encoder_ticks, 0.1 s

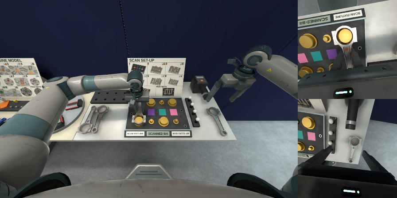R joints 62 67 -52 116 -94 105 -135, 505 -418 154, 0 0 -100, 0 -100 0, 128. L joints 73 26 -84 116 75 -95 88, 498 62 44, 0 0 -100, 0 100 0, 32. Torso joints 703. Base. Head 0 50. Camera 133 -2 603, 64 0 -77, 0 -100 0
2759,2812,1455,3371,977,3247,513,128,2880,2345,1088,3365,2906,972,3054,32,703,0,0,2048,2049,2616

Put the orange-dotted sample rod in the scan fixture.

2758,2812,1455,3371,977,3246,513,128,2870,2345,1081,3361,2894,979,3051,0,703,0,0,2048,2047,2616
